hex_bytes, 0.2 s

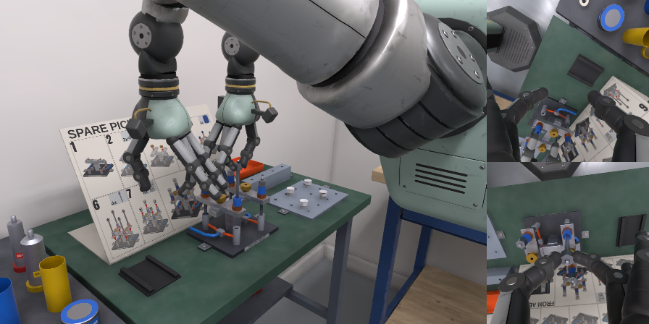R -7 258 733, -2 100 0, -68 -1 -73, 10, tips 0 -16 144, 23 86 142, 0 12 145, -23 79 145. L -127 241 567, -1 100 0, -96 -1 26, 50, tips 0 35 145, 23 -99 133, 0 -33 147, -23 -96 135. Base. Camera 463, 1 33 94, 100 -2 0

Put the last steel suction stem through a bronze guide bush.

7F98047FD800800800FFF80080080080080080080080080080080080080080080080080080099B800800800800800800800800800800800800800800800
